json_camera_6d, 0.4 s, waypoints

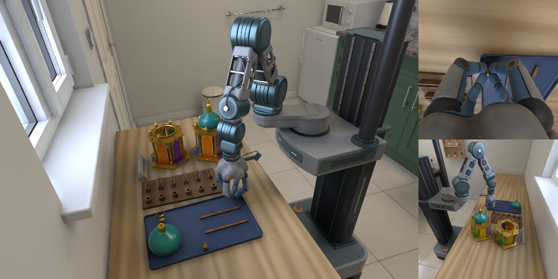R 85 192 987, 7 84 54, -45 50 -74, 12, tips 0 -17 156, 16 0 156, 0 15 156, -16 0 156. Base. Camera 730, -7 -84 -54
{"arm": {"position": [0.085, 0.192, 0.987], "rotation": [0.889, 0.194, -0.415, -0.453, 0.504, -0.735], "gripper": 0.012, "thumb": [0.000, -0.017, 0.156], "index": [0.016, 0.000, 0.156], "middle": [0.000, 0.015, 0.156], "ring": [-0.016, 0.000, 0.156]}, "base": [0.000, 0.000, 0.000]}

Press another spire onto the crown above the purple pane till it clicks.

{"arm": {"position": [0.085, 0.193, 0.988], "rotation": [0.889, 0.194, -0.415, -0.453, 0.504, -0.735], "gripper": 0.022, "thumb": [0.000, -0.019, 0.158], "index": [0.019, 0.000, 0.157], "middle": [0.000, 0.019, 0.157], "ring": [-0.019, 0.000, 0.157]}, "base": [0.000, 0.000, 0.000]}
